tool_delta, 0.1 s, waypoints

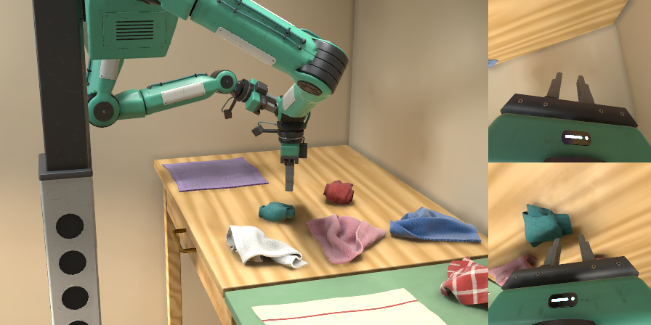R 123 632 1829, 0 100 -2, 10 2 100, 36. L 117 498 2156, 87 44 23, -3 -41 91, 30. Base. Camera 846, 0 30 95, 100 0 0

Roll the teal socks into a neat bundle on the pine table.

R506500505500500499500 L501502501505501479500 B500500500
